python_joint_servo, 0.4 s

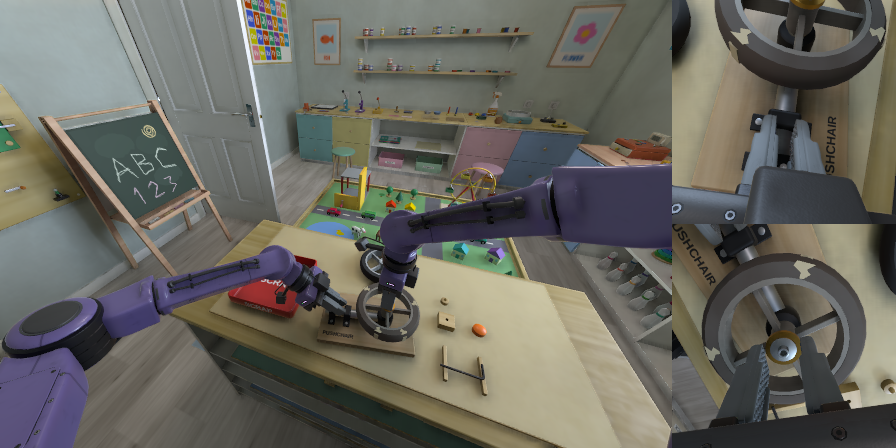R joints 153 10 22 111 -8 -59 166, 459 -151 129, 0 0 -100, 88 -47 0, 29. L joints 87 35 82 94 -39 -57 -45, 483 -33 67, -14 -72 -68, -98 20 -1, 15. Torso joints 611. Base. Camera 135 -4 602, 80 -4 -60, -5 -100 0
right.servo_j([2.678, 0.182, 0.384, 1.931, -0.146, -1.026, 2.891])
right.gripper.move(0.029)
left.servo_j([1.511, 0.604, 1.432, 1.645, -0.676, -0.999, -0.780])
left.gripper.move(0.015)
torso.move(0.611)
base.move(0.000, 0.000, 0.000)

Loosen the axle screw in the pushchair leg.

right.servo_j([2.663, 0.122, 0.344, 1.936, -0.110, -0.947, 2.864])
left.servo_j([1.503, 0.591, 1.420, 1.631, -0.684, -1.002, -0.781])
left.gripper.move(0.014)
torso.move(0.610)
